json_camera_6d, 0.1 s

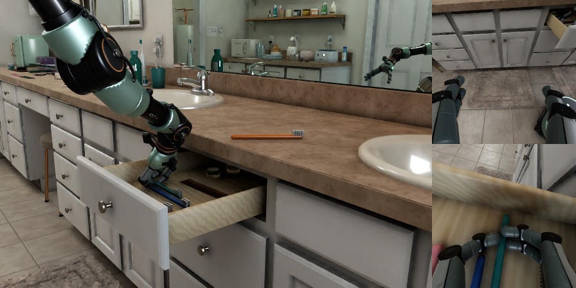R -179 108 1182, -31 67 67, 64 -37 67, 4, tips 0 -14 130, 12 5 129, -12 10 131. L -848 -43 1155, 60 49 63, 57 29 -77, 126, tips 0 75 145, 12 -74 147, -12 -74 147. Camera 407, 0 -97 -25
{"right": {"position": [-0.179, 0.108, 1.182], "rotation": [-0.703, -0.638, 0.315, 0.639, -0.371, 0.674], "gripper": 0.004, "thumb": [0.000, -0.014, 0.130], "index": [0.012, 0.005, 0.129], "middle": [-0.012, 0.010, 0.131]}, "left": {"position": [-0.848, -0.043, 1.155], "rotation": [0.555, -0.825, 0.105, 0.571, 0.286, -0.770], "gripper": 0.126, "thumb": [0.000, 0.075, 0.145], "index": [0.012, -0.074, 0.147], "middle": [-0.012, -0.074, 0.147]}}

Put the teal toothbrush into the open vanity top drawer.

{"right": {"position": [-0.179, 0.108, 1.182], "rotation": [-0.703, -0.638, 0.315, 0.639, -0.371, 0.674], "gripper": 0.009, "thumb": [0.000, -0.017, 0.130], "index": [0.012, 0.008, 0.129], "middle": [-0.012, 0.013, 0.131]}, "left": {"position": [-0.848, -0.043, 1.155], "rotation": [0.555, -0.825, 0.104, 0.571, 0.287, -0.769], "gripper": 0.126, "thumb": [0.000, 0.075, 0.145], "index": [0.012, -0.074, 0.147], "middle": [-0.012, -0.074, 0.147]}}
